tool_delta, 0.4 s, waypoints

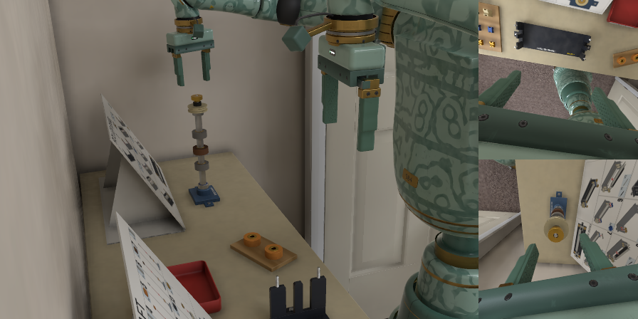R -131 332 1395, 1 100 1, -84 2 -55, 64. L 139 252 731, -1 100 0, -24 -1 97, 110. Base. Camera 671, -2 37 93, 100 4 0

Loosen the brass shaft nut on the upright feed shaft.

R500497515500500544481 L500500500 B500500500
